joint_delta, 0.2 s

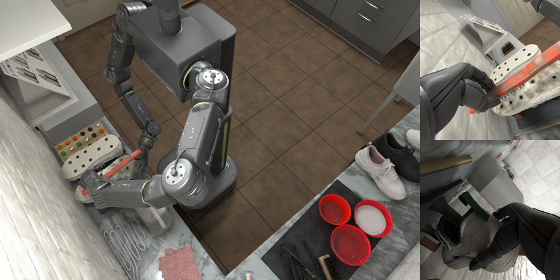R joints 21 21 -99 83 -93 -60 35, 375 34 124, 100 -4 7, 4 100 0, 81, tips 13 -12 102, 17 87 105, 4 89 106, -11 87 102, -24 85 88. L joints 97 42 -124 96 -33 27 107, 498 87 280, 2 -18 -98, -13 98 -18, 14, tips 14 -26 104, 19 -52 105, 6 -53 104, -9 -36 47, -18 -35 43. Torso joints 862. Base. Camera 449 637 1271, -32 -37 -87, -76 65 0

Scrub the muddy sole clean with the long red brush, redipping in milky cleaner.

R479502493511490484485500t499491495i500510495m500508495r500511496l500508494 L497619535595523442482486t501476490i498512496m499511495r500501500l500500500 B500500500
